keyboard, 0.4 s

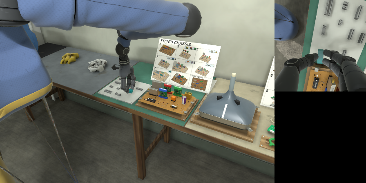R -97 680 1124, 4 100 7, 40 -8 91, 12, tips 0 -17 176, 15 18 178, -15 17 178. Base. Camera 1520, -3 53 85, 100 6 0

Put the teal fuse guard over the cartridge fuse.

> d79 r8 s46 e3 x12 index 0 0 -1
